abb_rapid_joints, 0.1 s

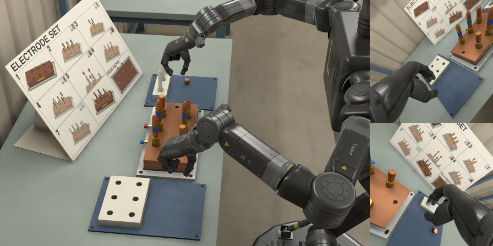R joints 76 48 -75 102 -129 73 -125, 550 -217 131, 0 0 -100, 100 -1 0, 26, tips 15 26 124, 24 67 125, 6 67 125, -10 41 64, -22 40 58. L joints 66 70 -56 108 76 -67 16, 482 322 179, 0 0 -100, -94 34 0, 26, tips 15 -26 125, 23 -67 125, 6 -68 125, -10 -40 66, -22 -39 59. Torso joints 330. Base. Camera 359 1396 1192, 8 -78 -62, -99 -10 0
T_ROB_R: MoveAbsJ [76.0,48.3,-74.8,101.5,-128.8,73.2,-125.1], vmax, fine, tool0;
T_ROB_R: g_MoveTo 25.8;
T_ROB_R: Set_thumb [15.1,26.3,124.2];
T_ROB_R: Set_index [23.7,66.8,124.8];
T_ROB_R: Set_middle [6.2,67.4,125.0];
T_ROB_R: Set_ring [-10.3,41.2,63.8];
T_ROB_R: Set_little [-22.0,39.9,57.8];
T_ROB_L: MoveAbsJ [66.0,70.2,-55.9,108.3,75.5,-66.6,16.0], vmax, fine, tool0;
T_ROB_L: g_MoveTo 26.1;
T_ROB_L: Set_thumb [14.7,-26.3,124.7];
T_ROB_L: Set_index [23.5,-67.2,125.3];
T_ROB_L: Set_middle [6.1,-67.6,124.9];
T_ROB_L: Set_ring [-9.8,-40.2,65.9];
T_ROB_L: Set_little [-21.5,-39.3,59.2];
Set_torso [330.2];
Set_base [0.0,0.0,0.0];

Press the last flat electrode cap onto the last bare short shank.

T_ROB_R: MoveAbsJ [72.3,56.0,-74.8,102.7,-128.1,66.8,-129.0], vmax, fine, tool0;
T_ROB_R: g_MoveTo 26.0;
T_ROB_R: Set_thumb [14.4,26.6,124.2];
T_ROB_R: Set_index [23.7,66.4,124.7];
T_ROB_R: Set_middle [6.2,67.1,124.9];
T_ROB_R: Set_ring [-10.3,41.2,65.2];
T_ROB_R: Set_little [-21.8,40.0,57.9];
T_ROB_L: MoveAbsJ [66.0,70.1,-55.9,108.2,75.5,-66.6,16.0], vmax, fine, tool0;
T_ROB_L: g_MoveTo 26.0;
T_ROB_L: Set_thumb [14.8,-26.0,124.2];
T_ROB_L: Set_index [23.5,-67.5,125.2];
T_ROB_L: Set_ring [-9.8,-40.0,65.2];
T_ROB_L: Set_little [-21.3,-39.3,59.3];
Set_base [-0.1,0.2,0.0];
